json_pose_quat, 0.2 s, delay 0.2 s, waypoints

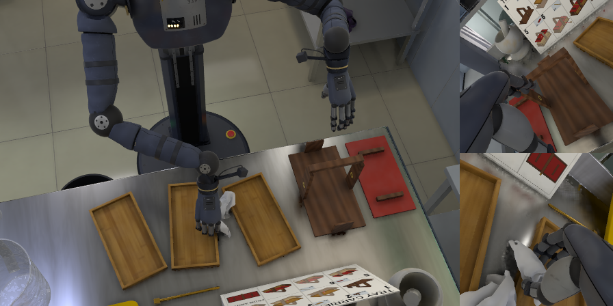R 584 -12 884, 0 0 -100, 99 -16 0, 28, tips 15 24 124, 21 66 125, 4 67 125, -13 67 121, -28 67 109. L 394 379 1104, 0 0 -100, -100 0 0, 96, tips 15 12 123, 21 -106 124, 4 -106 125, -13 -107 122, -28 -104 102. Base. Camera 1168 -112 2396, -47 11 -87, 21 98 1
{"right": {"position": [0.584, -0.012, 0.884], "rotation": [0.002, -0.762, -0.647, 0.001], "gripper": 0.028, "thumb": [0.015, 0.024, 0.124], "index": [0.021, 0.066, 0.125], "middle": [0.004, 0.067, 0.125], "ring": [-0.013, 0.067, 0.121], "little": [-0.028, 0.067, 0.109]}, "left": {"position": [0.394, 0.379, 1.104], "rotation": [0.000, 0.707, -0.707, 0.000], "gripper": 0.096, "thumb": [0.015, 0.012, 0.123], "index": [0.021, -0.106, 0.124], "middle": [0.004, -0.106, 0.125], "ring": [-0.013, -0.107, 0.122], "little": [-0.028, -0.104, 0.102]}, "base": [0.000, 0.000, 0.000]}

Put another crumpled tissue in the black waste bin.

{"right": {"position": [0.584, -0.012, 0.885], "gripper": 0.015, "thumb": [0.015, 0.030, 0.124], "index": [0.021, 0.058, 0.125], "middle": [0.004, 0.059, 0.125], "ring": [-0.013, 0.061, 0.121], "little": [-0.028, 0.059, 0.109]}, "left": {"position": [0.394, 0.380, 1.103]}}
